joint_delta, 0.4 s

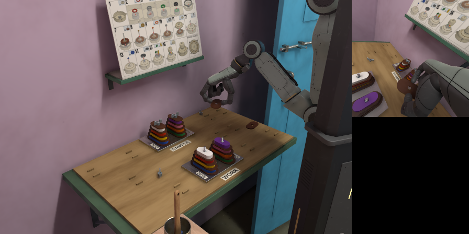R joints -34 -12 143 18 -97 -10, 307 261 204, -11 8 -99, 58 81 0, 21, tips 22 28 130, 23 83 130, 8 54 76, -14 51 67. Torso joints 778. Base. Camera -803 756 777, 85 -25 -46, -29 -96 -2

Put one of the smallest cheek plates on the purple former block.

R497537464647406319485t501514494i502488496m500499500r500500500 B500500500
